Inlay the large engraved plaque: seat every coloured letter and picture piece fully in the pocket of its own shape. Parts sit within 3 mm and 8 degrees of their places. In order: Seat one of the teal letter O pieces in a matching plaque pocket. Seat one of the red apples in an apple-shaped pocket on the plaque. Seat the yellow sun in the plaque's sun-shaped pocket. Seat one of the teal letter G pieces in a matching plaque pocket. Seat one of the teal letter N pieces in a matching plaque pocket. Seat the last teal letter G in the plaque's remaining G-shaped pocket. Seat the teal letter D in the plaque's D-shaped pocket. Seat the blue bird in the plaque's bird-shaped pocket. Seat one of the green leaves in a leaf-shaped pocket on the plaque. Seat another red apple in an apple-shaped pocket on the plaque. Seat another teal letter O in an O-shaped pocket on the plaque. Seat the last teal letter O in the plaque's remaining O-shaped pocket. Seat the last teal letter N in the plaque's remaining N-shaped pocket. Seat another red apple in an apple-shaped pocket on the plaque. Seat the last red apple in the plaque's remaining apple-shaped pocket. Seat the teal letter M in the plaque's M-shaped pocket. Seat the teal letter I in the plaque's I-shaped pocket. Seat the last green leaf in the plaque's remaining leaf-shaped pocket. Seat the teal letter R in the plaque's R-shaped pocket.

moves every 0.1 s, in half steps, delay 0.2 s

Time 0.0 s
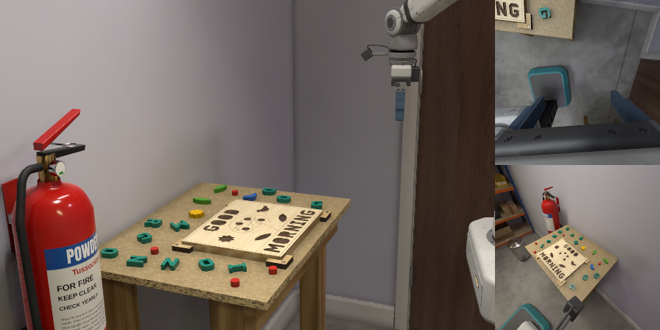C517 R596590643500600499524501597110e630498564

hold
B503500499
B512500496
B523500491
B533499485
B540499479
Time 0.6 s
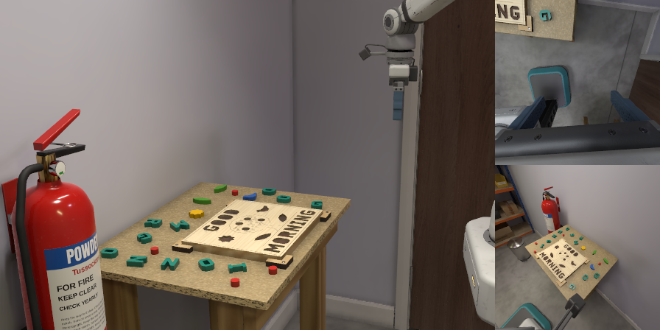C517 R594590643499600500524501597110e628498564

B545499476
R500500500 B546499475
B544499476
B538498477
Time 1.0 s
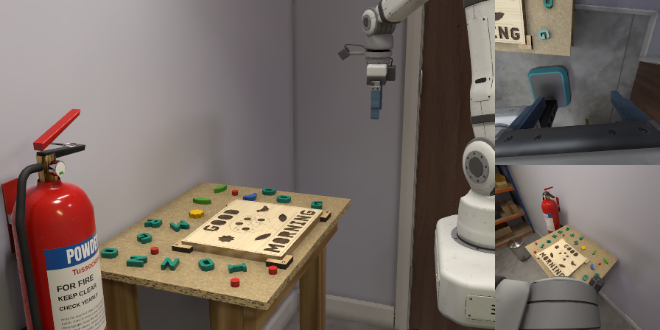C517 R581590650500600499527501596110e614498569

B529498481
B517498488
hold
hold
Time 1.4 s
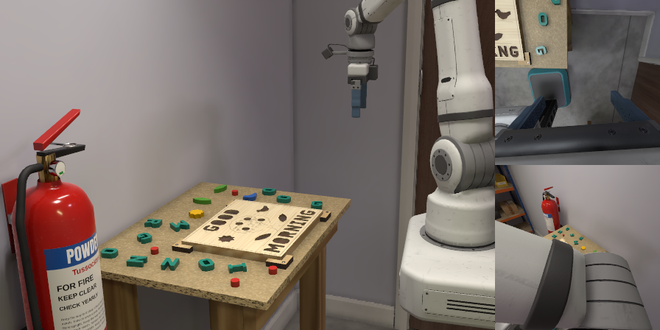C517 R572590656500600499532501595110e600498574

hold
hold
R486508497500500500460 B500500500
R471516493500502500460
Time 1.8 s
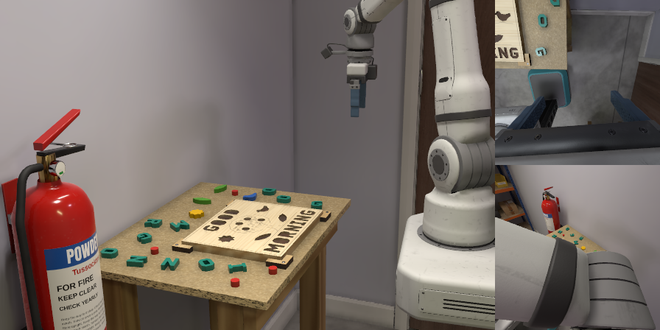C517 R572590656500600499532501595110e599498575

R445532489500504500460
R427544488500504500460
R417554484500504500460
R414560483500504500460
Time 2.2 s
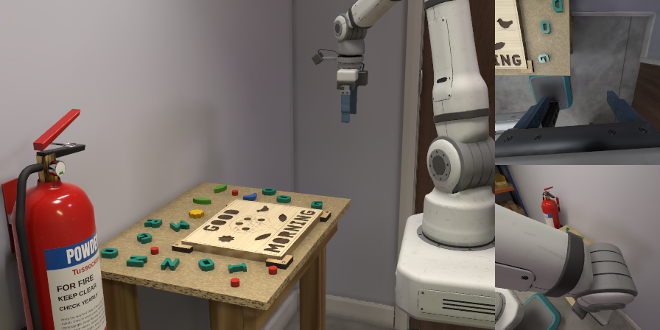C517 R562596654500600499534501594089e595499578

R414564483501504502460
R415566484501504502500
R418566485501504502500
R418568485500506500500
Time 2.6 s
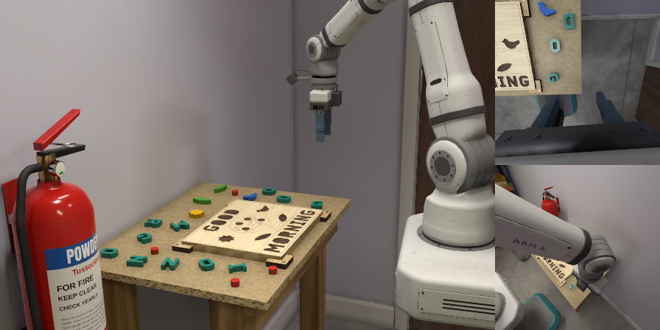C517 R547607651500600500537500593057e589501583

R421572484
R426576484501504502500
R438580488
R455578491501502502500
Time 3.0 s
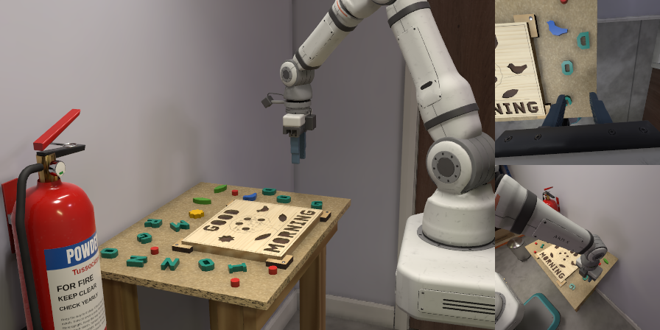C517 R528624648501600500540500592040e574509592

R473566494
R490546498
R499524498
hold
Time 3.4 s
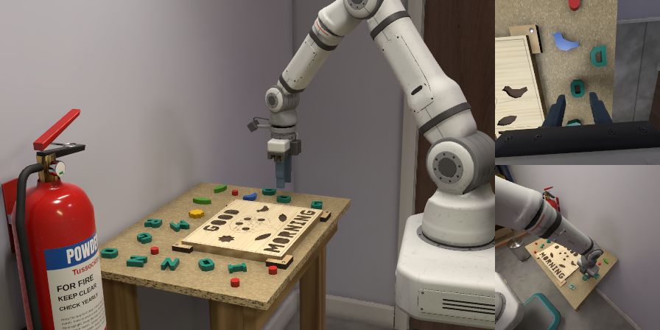C517 R522638647500600500541500591040e566515597

R500500500
hold
R500500500
R499512503
R497526503
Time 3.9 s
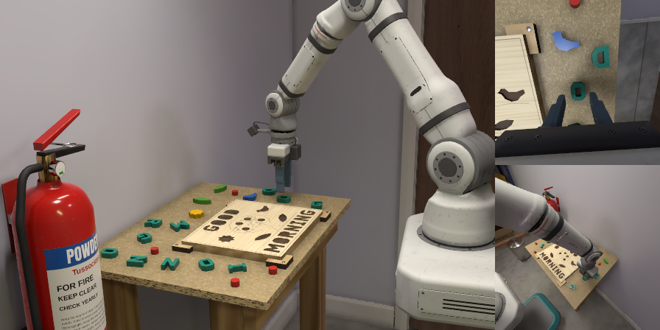C517 R522639647500600500541500591040e565515598

R497534503
R500532500
R502520499
hold
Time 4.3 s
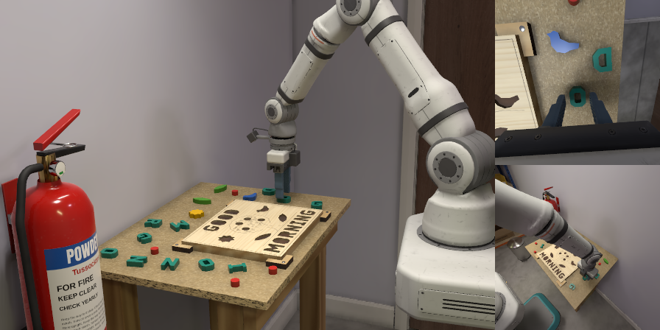C517 R521645647500600500541500591040e563518600

hold
R500500500
R500500500500500500460
hold
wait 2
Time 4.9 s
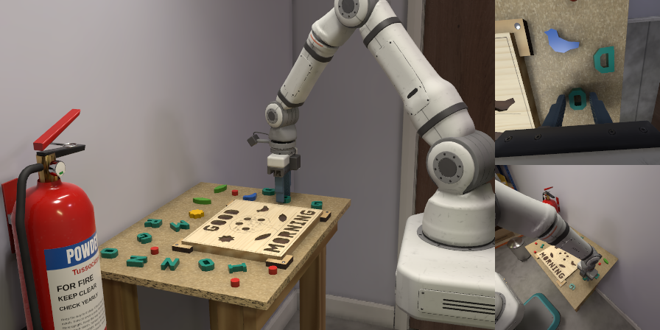C517 R521646647500600500541500591040e562519601

hold
hold
R500498500
R500484500
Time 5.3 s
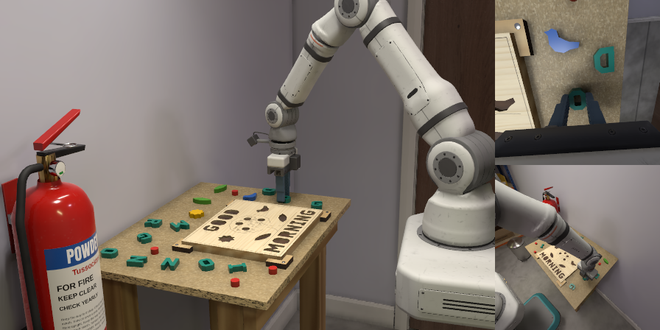C517 R521646647500600500541500591027e562519601

R496466495
R480448478
R458444459
R437460440
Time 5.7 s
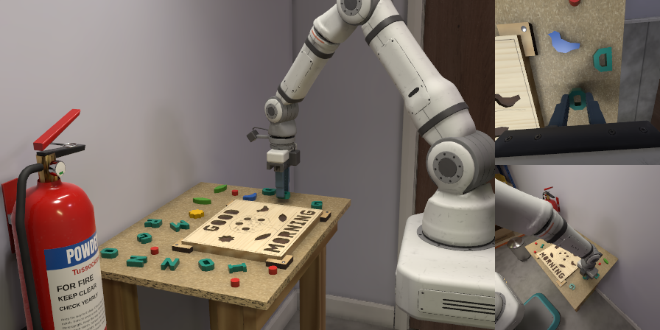C517 R520640646500600500541500591027e564516597

R425482428
R421496423
R420500421498502501500
R420500421
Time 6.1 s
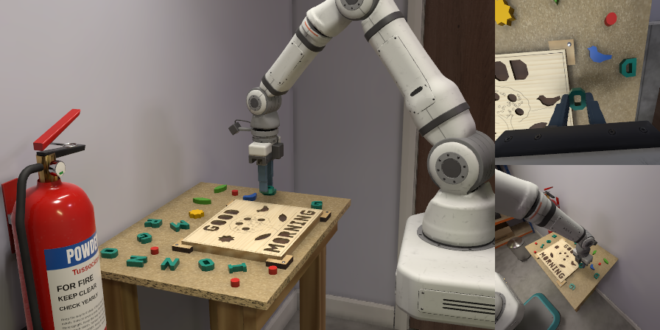C517 R505634632501600500541499591027e559514589

R421502423
R424506426
R431512432
R452520453
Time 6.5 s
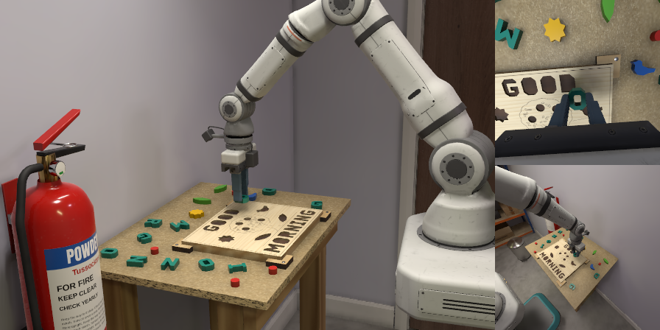C517 R491635618501600500542500591027e553516584

R475526478
R493518494
R499506498501502502500
hold
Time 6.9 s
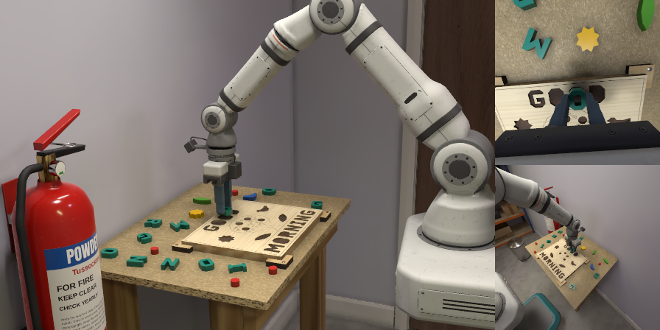C517 R482639610500600500542500591027e545520580

R502500499500500500500
hold
hold
hold
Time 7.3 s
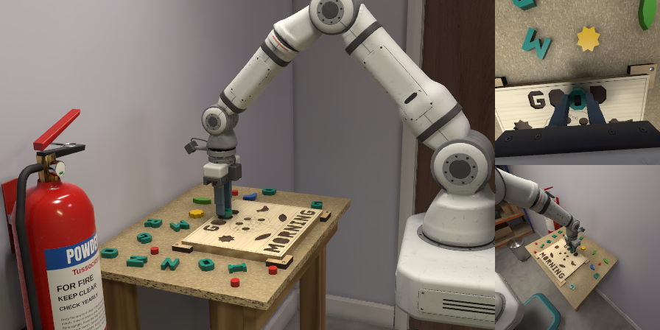C517 R482639610500600500543500591027e545520580

R502502499
R502504499
R502508499
R502510499
R502512499
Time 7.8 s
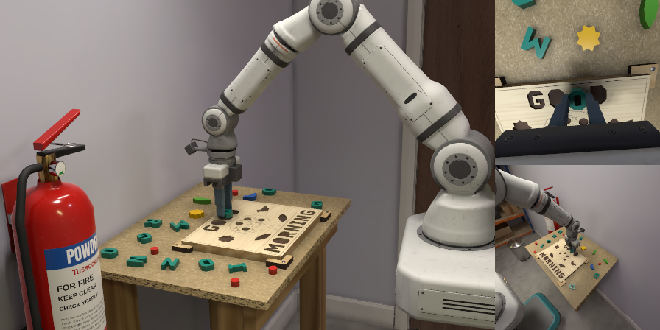C517 R483640610500600500543500591027e545520580

R500512500
hold
R498500501500500500500
R500500500499500498500
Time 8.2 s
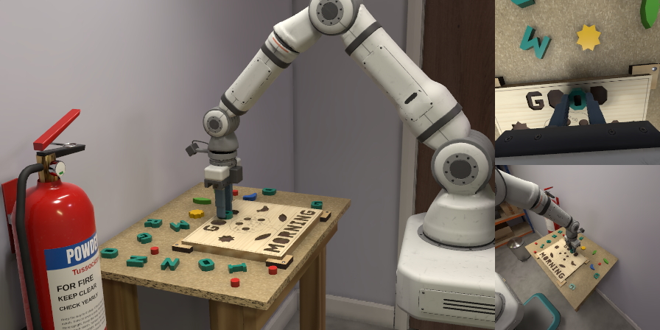C517 R483641610499600500543500591027e545520580

hold
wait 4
R502502499
hold
hold
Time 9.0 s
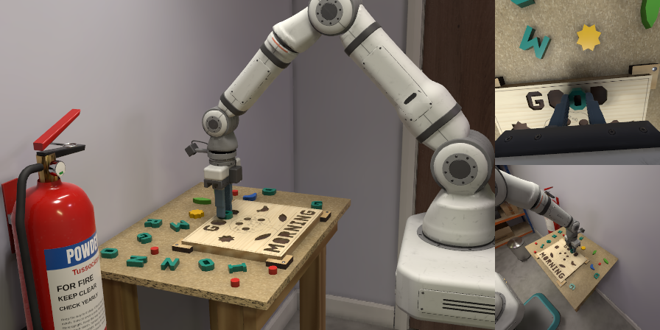C517 R483641610500600500543500591027e545520580

hold
R500502500
R500502500
R498504501
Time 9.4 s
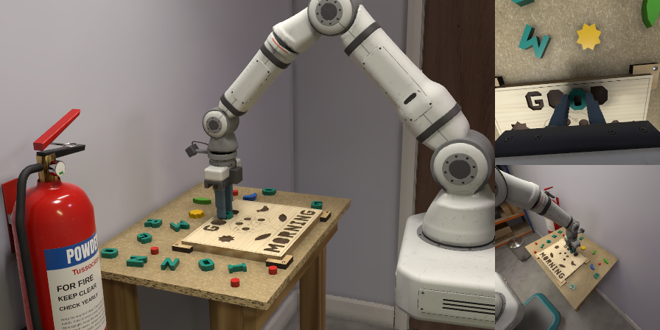C517 R483641610500600500543500591027e545520580

R498506501
R500506500
hold
hold
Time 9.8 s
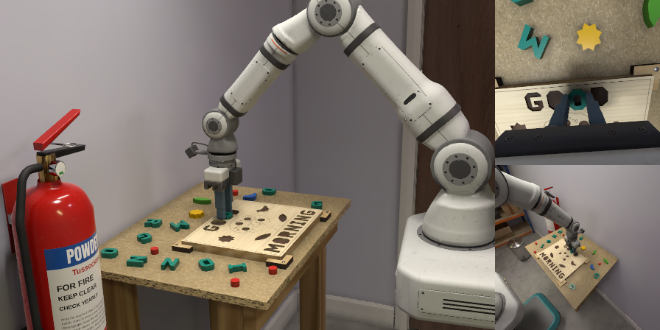C517 R483642610500600500543500590027e544521581

R500500500
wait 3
R500500500500500500510
R500500500500500500506
hold
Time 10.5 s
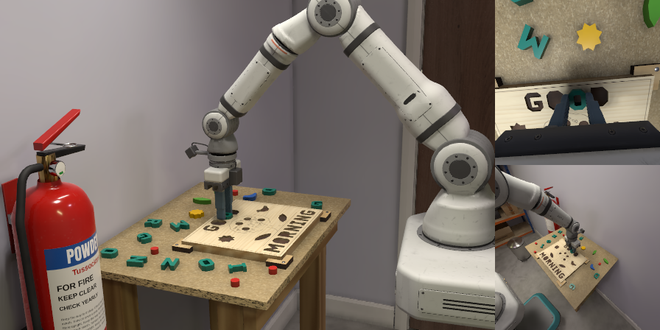C517 R483642610500600500543500590027e544521581

hold
R500496500
R500482500
R501470513
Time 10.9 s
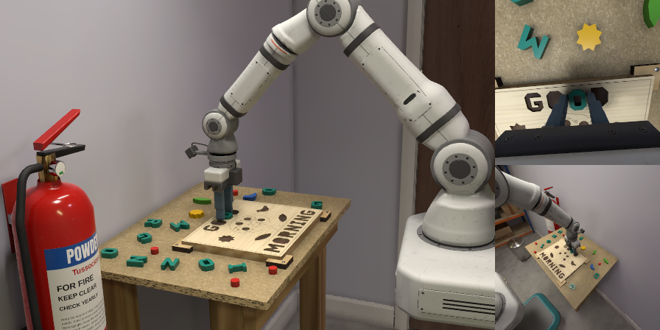C517 R483642610500600500543500590033e545521581

R506464543
R508468575
R509480596
R512494604
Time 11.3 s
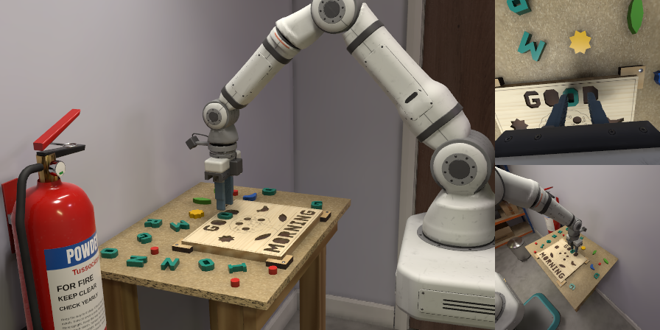C517 R484635618500600500542500591033e548520583

R512500608
R513502610
R512500608
R513502606
